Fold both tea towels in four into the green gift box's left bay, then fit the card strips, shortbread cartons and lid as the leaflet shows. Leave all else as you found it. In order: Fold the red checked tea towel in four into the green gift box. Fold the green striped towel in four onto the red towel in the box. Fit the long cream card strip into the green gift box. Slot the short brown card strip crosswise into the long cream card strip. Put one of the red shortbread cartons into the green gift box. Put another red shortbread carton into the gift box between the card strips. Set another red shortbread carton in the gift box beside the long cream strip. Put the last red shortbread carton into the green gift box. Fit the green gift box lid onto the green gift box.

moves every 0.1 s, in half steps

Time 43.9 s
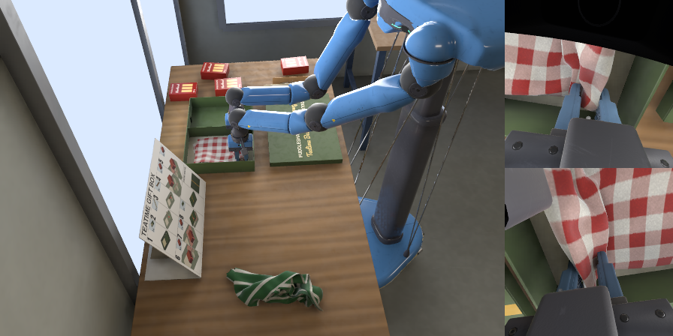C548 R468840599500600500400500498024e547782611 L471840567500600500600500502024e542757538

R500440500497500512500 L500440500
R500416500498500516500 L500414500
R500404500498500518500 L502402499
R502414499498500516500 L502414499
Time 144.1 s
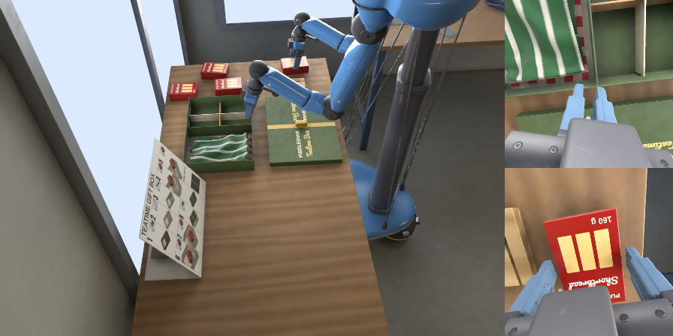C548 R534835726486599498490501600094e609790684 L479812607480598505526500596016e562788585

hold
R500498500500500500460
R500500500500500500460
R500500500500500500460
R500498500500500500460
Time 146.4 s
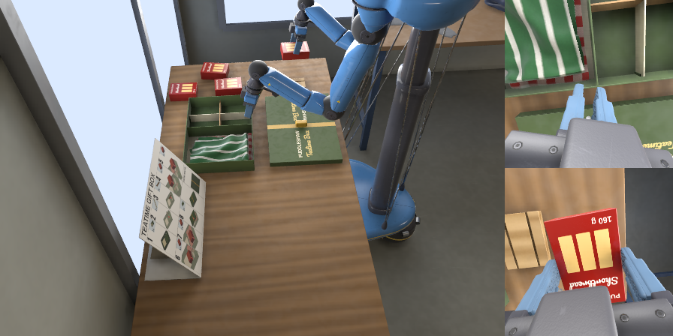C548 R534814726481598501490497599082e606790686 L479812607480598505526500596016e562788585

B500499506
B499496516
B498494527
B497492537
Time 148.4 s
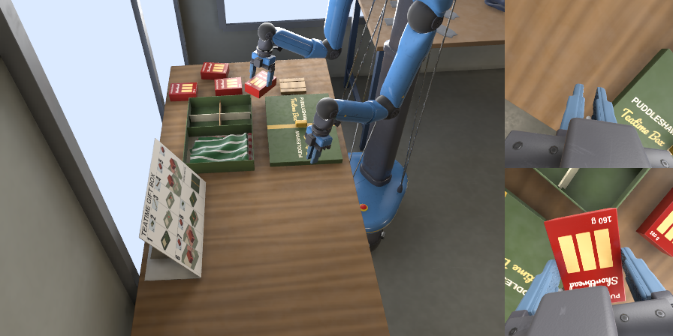C548 R492813662486598487422496562082e571790686 L539812540482598489449500586016e612788583

B499499508
hold
hold
hold
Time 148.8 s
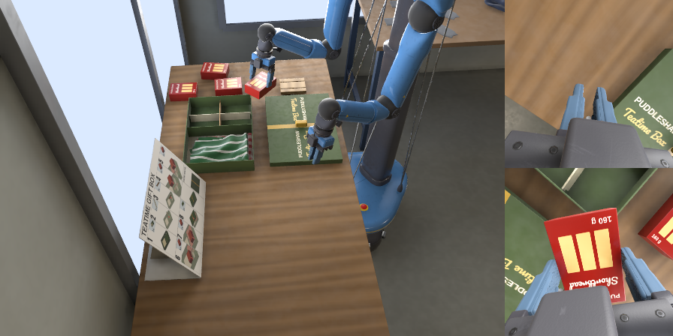C548 R492813661486598487421497562082e571790686 L540812539482598489449500586016e613788584

hold
R480498487500508500500
R456498473500518500500
R434498459499526497500
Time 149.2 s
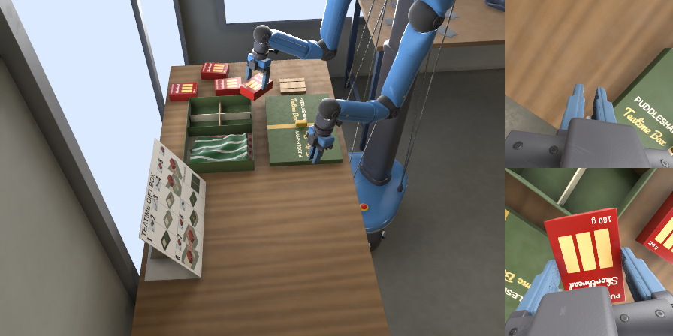C548 R486813657485598489427497569082e566790684 L540812539482598489449500586016e613788584

R420500451499530497500
R415498448499534497500
R415496448499534497500
R415496448498534499500
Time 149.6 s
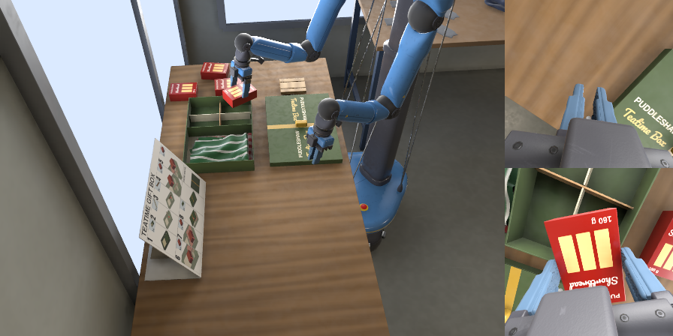C548 R466814646486599492447499585082e547785677 L540812539482598489449500586016e613788584

R416496446498534499500
R416496446500534500500
R415496448500534500500
R413498447498534499500
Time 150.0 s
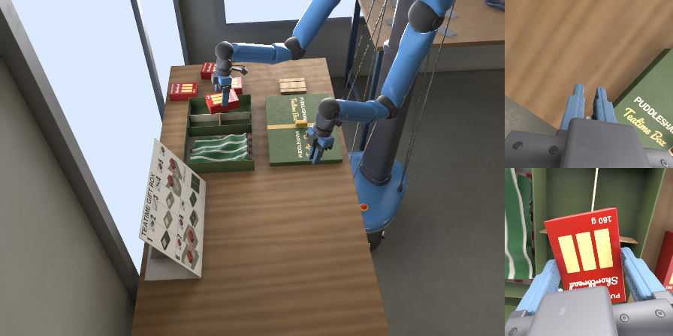C548 R447814634485599496471500596082e530776668 L540812539482598489449500586016e613788584

R415498448498534499500
R422496452498532499500
R428496453498528499500
R450508467500520500500
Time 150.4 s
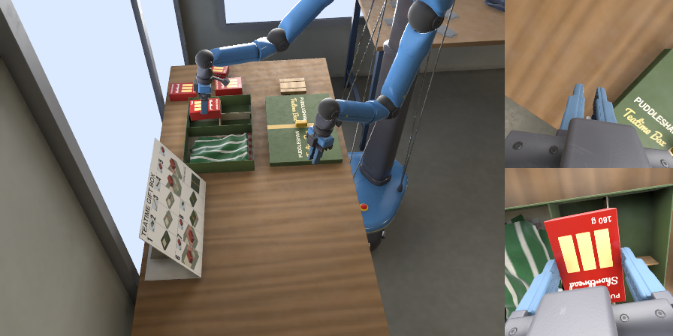C548 R430814623487599499494500600082e513758658 L540812539482598489449500586016e613788584

R474522484500510500500
R492520498
R499506502499502502500
hold
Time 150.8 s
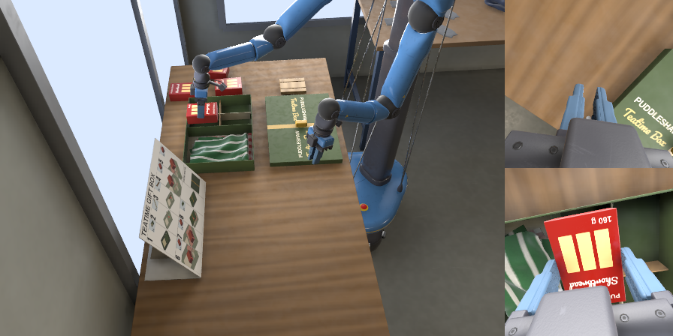C548 R428817623486599499497500600082e509753656 L540812539482598489449500586016e613788584

hold
hold
hold
hold
R501498498
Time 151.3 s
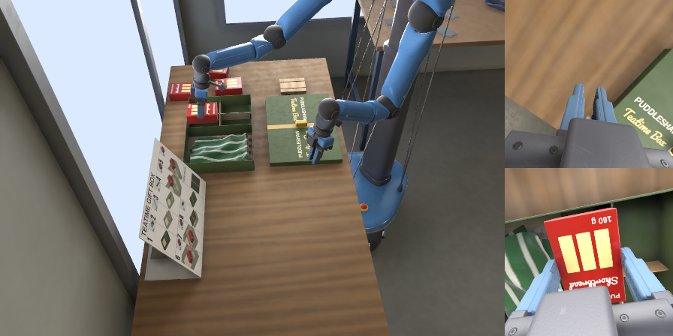C548 R428817622486599499497500600082e509753656 L540812539482598489449500586016e613788584

hold
hold
R500510500
R498524499
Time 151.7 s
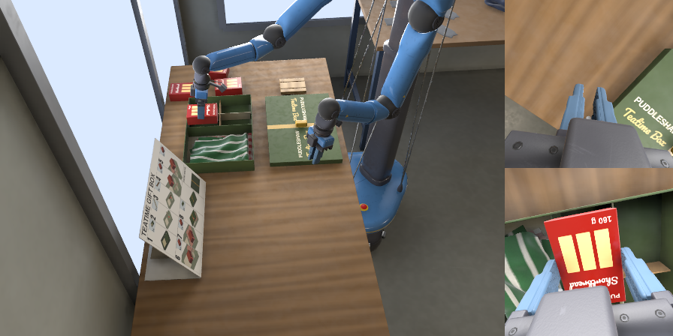C548 R428819622486599499497500600082e509753656 L540812539482598489449500586016e613788584

R497530501
R497528501
R500522504
R501514506
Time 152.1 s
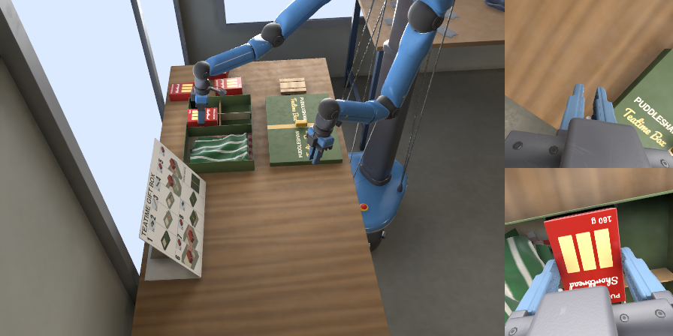C548 R428825622486599499497500600082e507751656 L540812539482598489449500586016e613788584

R503514507
R504516505
R502518504
R502526501
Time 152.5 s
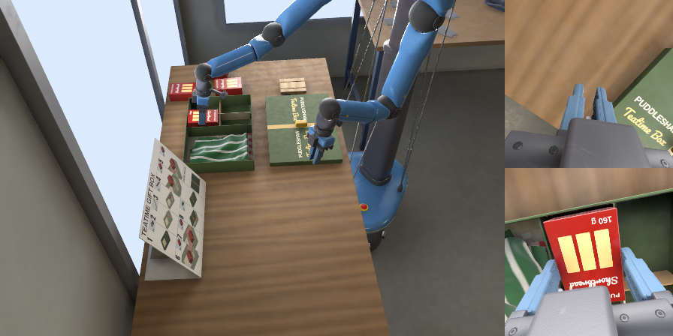C548 R428828623485599500497500600083e507751656 L540812539482598489449500586016e613787584

R501532503
R497530501498500496510
R501528503500498496504
hold
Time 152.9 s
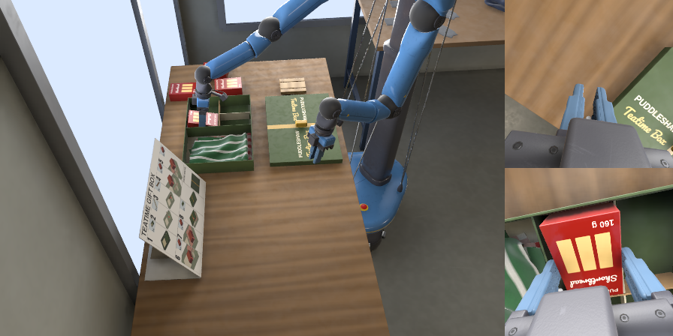C548 R428831623485599499497500600083e504744654 L541812540482598489449500586016e613787584

R503518502
hold
hold
hold
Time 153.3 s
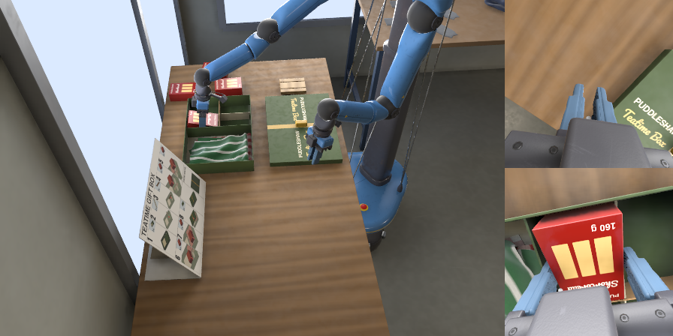C548 R428834623487599500497500600087e504745654 L539812539482598489449500586016e613788583

hold
hold
hold
hold
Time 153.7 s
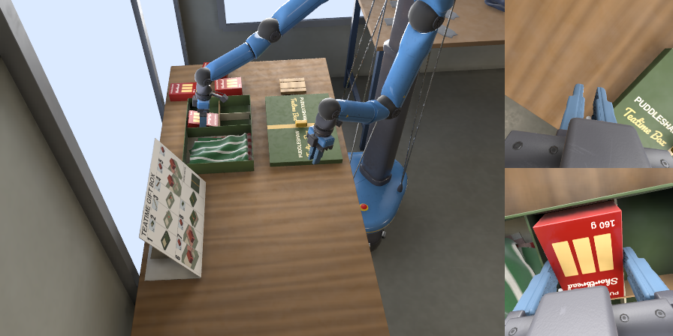C548 R428833623486599499497500600086e504745654 L540812539482598489449500586016e613788584

hold
hold
R499498502499500509500
R497494501499500516500
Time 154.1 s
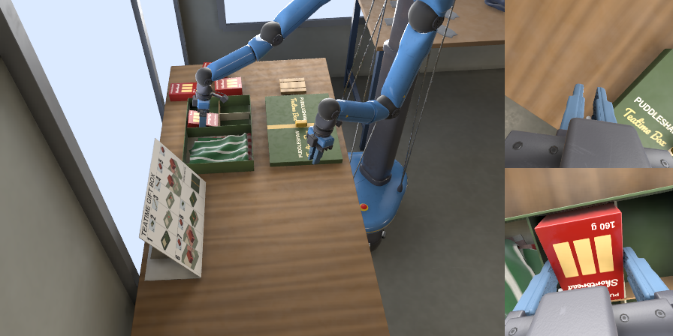C548 R428833623482598499497500600087e506749655 L540812539482598489449500586016e613787584

R500492500499500521500
R497490501498500522500
R500492500499500521500
R498492499500500519500
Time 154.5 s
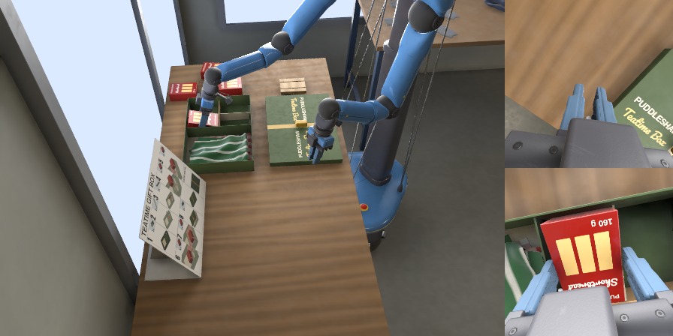C548 R428831623467594498497500600086e517763659 L540812539482598489449500586016e613788584

R498494499500500512500
R500498500
hold
R500500500500500500460
R500500500500500500460
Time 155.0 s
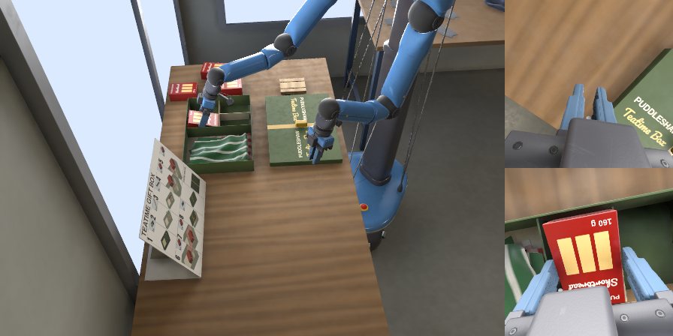C548 R427831623464593498497500600086e520766659 L540812539482598489449500586016e613788584

R500498500500500500460
hold
R500500500500500500490
R500500500500500500490
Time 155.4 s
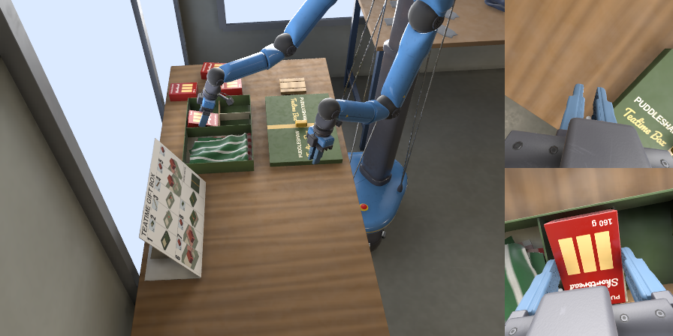C548 R427831623464593498497500600082e520765659 L540812539482598489449500586016e613788584

R500500500500500500490
R500500500500500500490
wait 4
R502492501500500493500
R502486501501500484500
R500482500501500479500
